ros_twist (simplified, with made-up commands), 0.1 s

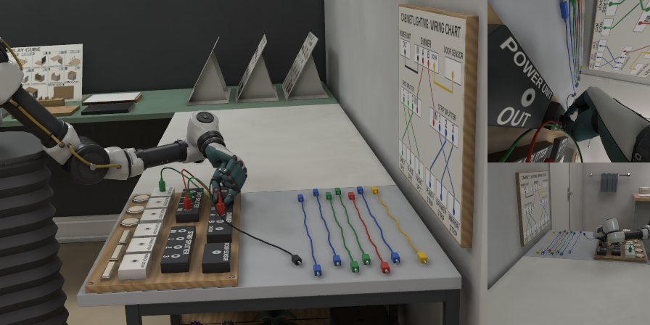R 485 -326 876, -62 -52 -59, 66 -75 -2, 0, tips 13 36 124, 16 58 126, 6 44 64, -10 42 57, -22 42 51. Base. Camera -210 -1708 1363, 46 85 -25, 87 -49 -6

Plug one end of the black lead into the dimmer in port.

twist: {linear: {x: 0.000, y: 0.000, z: 0.000}, angular: {x: 0.00, y: 0.00, z: 0.00}}
gripper: {position: 0.008}
thumb: {thumb_x: -0.006, thumb_y: -0.067, thumb_z: 0.017}
index: {index_x: -0.015, index_y: 0.074, index_z: 0.013}
middle: {middle_x: 0.000, middle_y: -0.002, middle_z: 0.015}
ring: {ring_x: 0.001, ring_y: 0.003, ring_z: 0.025}
little: {little_x: 0.003, little_y: -0.004, little_z: 0.019}
cmd_vel: {linear: {x: 0.000, y: 0.000}, angular: {z: 0.00}}
